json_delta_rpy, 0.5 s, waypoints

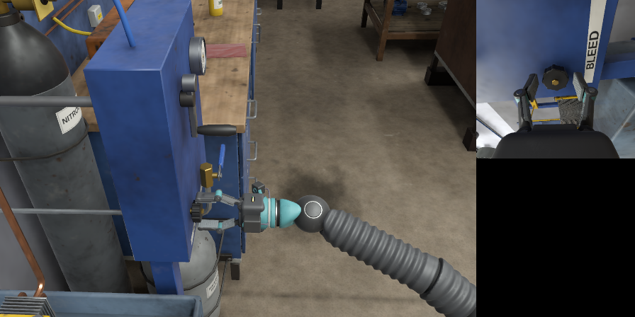R 623 87 1056, 92 40 0, -3 8 -100, 64. Camera 242 635 1711, 37 -70 -61, -89 -45 -3

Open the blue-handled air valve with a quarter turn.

{"arm": {"position": {"x": -29.1, "y": -73.4, "z": -2.3}, "rotation": {"roll": -0.1, "pitch": 0.2, "yaw": 0.1}}}
